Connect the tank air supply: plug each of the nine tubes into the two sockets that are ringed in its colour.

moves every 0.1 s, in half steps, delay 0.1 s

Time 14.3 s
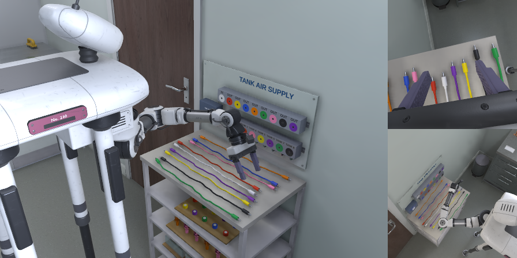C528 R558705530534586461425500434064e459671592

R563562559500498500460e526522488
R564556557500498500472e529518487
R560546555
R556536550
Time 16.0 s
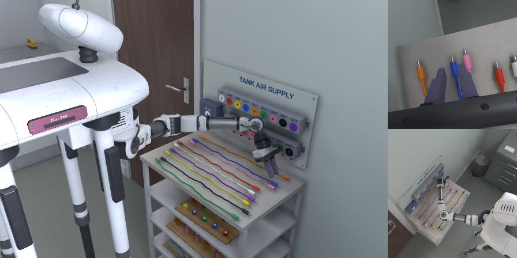C528 R585723554534586462426500433022e475676585

R503532495
R502530497
R501526498
R501522498
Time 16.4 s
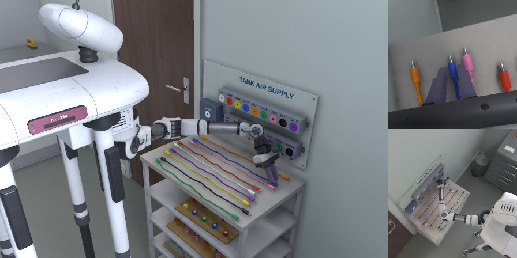C528 R586729553534586462425500433019e476679584

R500516500
R500512500
hold
R500502500
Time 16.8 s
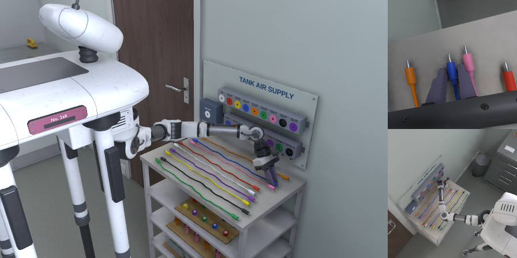C528 R586732553534586462425500433019e476681583

hold
hold
R500500500500500500481
hold
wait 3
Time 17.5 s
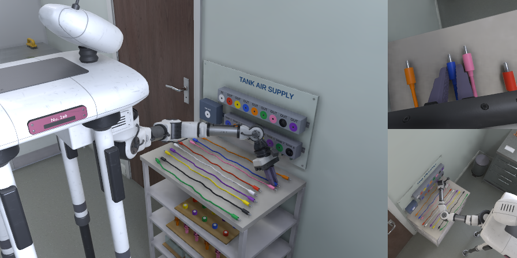C528 R586732553534586462425500433013e476681583

hold
R500490500
R498472499e500480507
R497448498500494500500
R496432495500484500500
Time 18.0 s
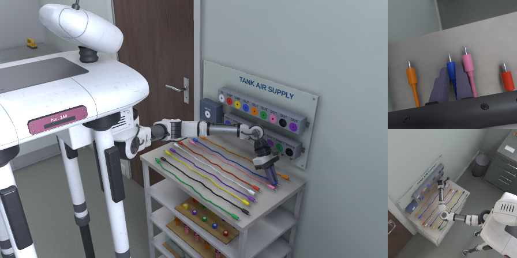C528 R586728553534586462426500433012e475678585

R496428495500476500500
R496432495500468500500e482464517
R496436495498464499500e482460517
R493438496498462499500e485464514
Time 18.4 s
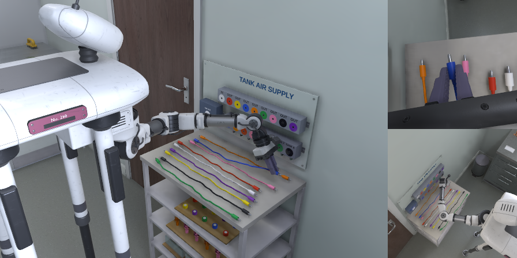C528 R585716552540586468438500422012e473672587

R487440502500462500500e483466513
R482440510500462500500e480464514
R475446522500462500500e473468514
R468456534500462500500e466474514
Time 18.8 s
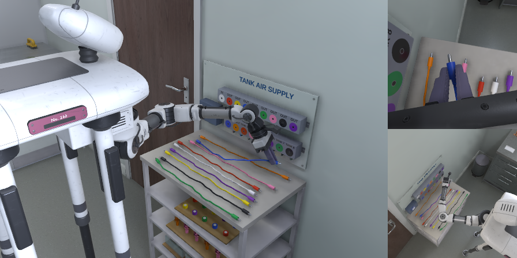C528 R582703553548586481462500408012e469665590

R463472543500462500500e458480515
R457486551500462500500e454486514
R454494557500462500500e450488514
R453500558500464500500e449496511
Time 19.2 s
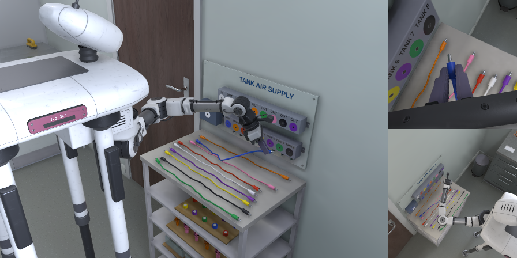C528 R575696561551586495489501401012e460660594

R451502562500464500500e448500508
R449504565500462500500e449500507
R448504567500462500500e449498507
R446504570500462500500e448496506
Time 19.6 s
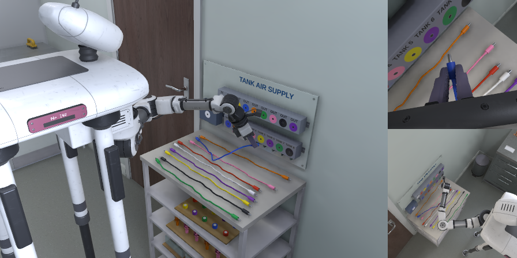C528 R564696574551586509516500401012e449660596

R442504577500462500500e447496503
R438502579500464500500
R438504579500466500500
R443504580500468500500e453502497
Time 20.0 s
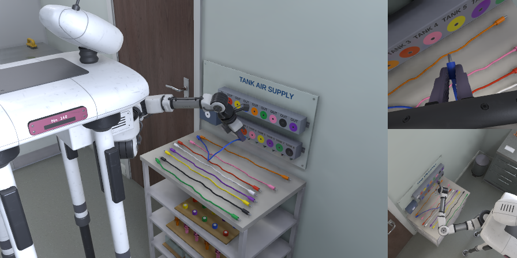C528 R552697590547585522543500410012e437660596

R448504578500472500500e455496496
R454504573500476500500
R461504565500480500500
R468504558500486500500
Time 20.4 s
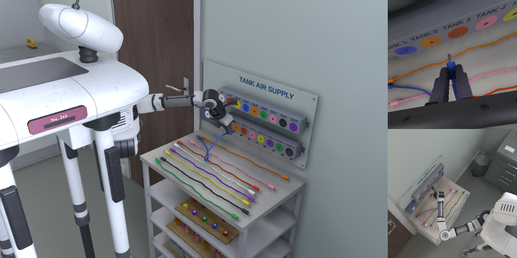C528 R540698608541585532562500422012e426661595

R476502551502490501500
R481502542
R486502536e489496498
R488502528500500500500e489496498
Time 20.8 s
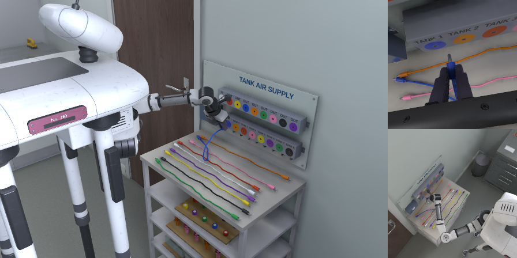C528 R535698618538585535567500426012e423661595

R491500518e496494500
hold
hold
hold
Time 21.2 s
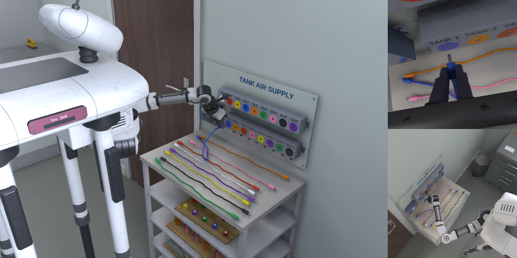C528 R534699622538585535567501426012e422660595

hold
hold
hold
R505502503496500502500
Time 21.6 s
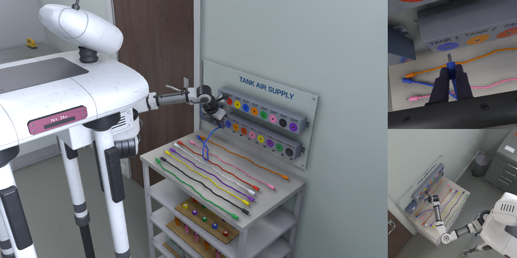C528 R534698622538585535567501426012e422660595

R510504506495500504500
R512504507496500502500
R509502505
R506500506
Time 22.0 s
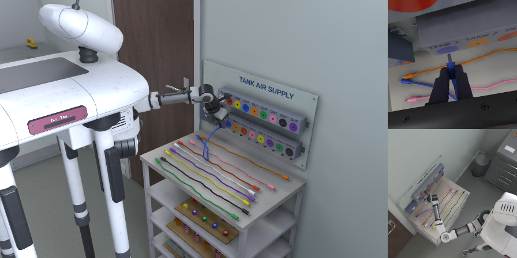C528 R536699623537587533567500426012e425660595

R509498508
R513500513
R515500514501500498500
R517500515504500498500
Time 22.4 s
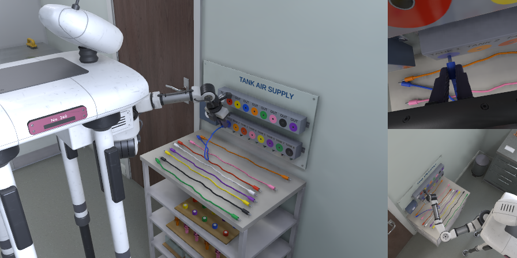C528 R538699625537587533567500426012e427660596

R518500516505500496500
R520500517
R520500517
R520500517
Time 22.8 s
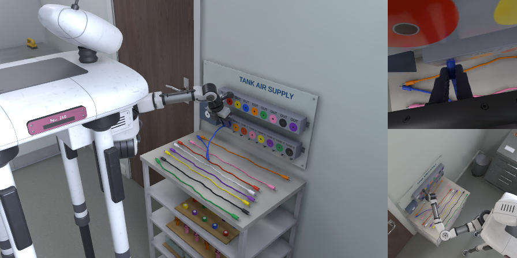C528 R539699626536587533567500426012e429660596

R519502519507500492500
hold
R519502519504500493500
R515502514503500495500
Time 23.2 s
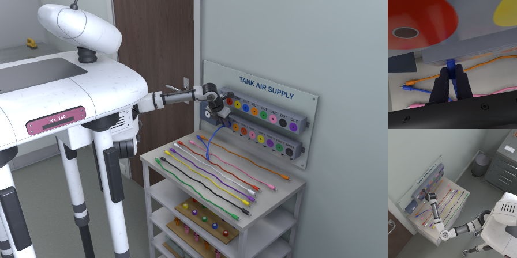C528 R539699626536587533567500426012e429661596

R509500508502500497500
R507500504
R505500503e496498500
R505500503501500498500e500496500
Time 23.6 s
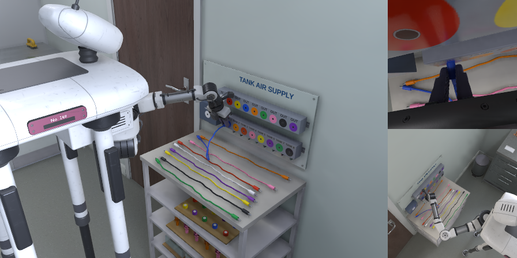C528 R539699626536587533567500425012e429661596

Re500498500
hold
hold
hold
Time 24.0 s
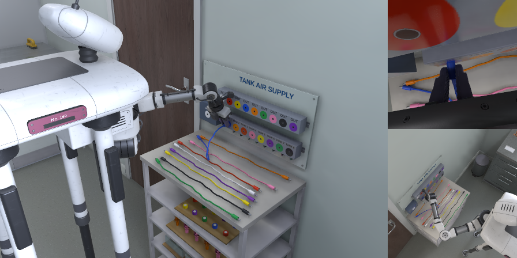C528 R539699626536587533567500425012e429660596

R502500501
R499500497500500500500
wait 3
R499500497500500500510
hold
hold
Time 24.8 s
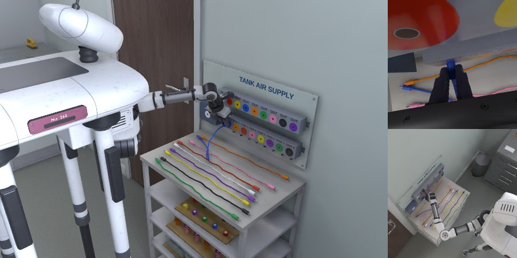C528 R539699626536587533567500426012e429660596

hold
hold
hold
R496492495
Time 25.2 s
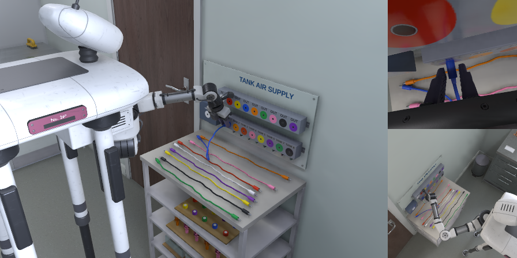C528 R539699626536587533567500426022e429660596

R488474488
R493468470
R508476444502500497500e502486501
R531498425503500495500e515498502
